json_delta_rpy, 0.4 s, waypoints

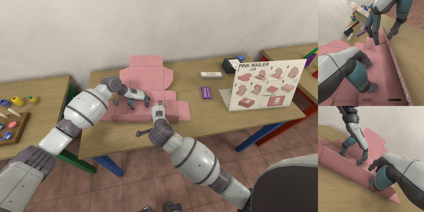R 520 -70 840, 31 -6 -95, 93 -17 32, 35, tips 20 55 149, 38 108 158, 4 114 149. L 644 30 803, 2 0 -100, -15 99 0, 69, tips 20 -16 153, 30 -106 154, 6 -104 154. Base. Head -9 54. Camera 106 -12 1532, 58 -9 -81, -16 -99 0

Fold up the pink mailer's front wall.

{"right": {"position": {"x": 38.1, "y": -7.6, "z": -10.9}, "rotation": {"roll": 2.2, "pitch": 13.2, "yaw": -0.2}, "grip": 0.17, "thumb": {"thumb_x": 4.4, "thumb_y": 5.2, "thumb_z": -1.5}, "index": {"index_x": 0.1, "index_y": 0.2, "index_z": 0.0}, "middle": {"middle_x": 0.0, "middle_y": 0.1, "middle_z": 0.0}}, "left": {"position": {"x": -2.9, "y": 3.3, "z": -17.6}, "rotation": {"roll": 0.3, "pitch": 0.7, "yaw": -0.1}, "grip": 0.62, "thumb": {"thumb_x": 2.0, "thumb_y": 6.1, "thumb_z": 1.1}, "index": {"index_x": 0.0, "index_y": -1.0, "index_z": 0.0}, "middle": {"middle_x": 0.2, "middle_y": 1.4, "middle_z": 0.7}}, "base": {"forward": -0.1, "left": 0.1, "turn_left": 0.0}}
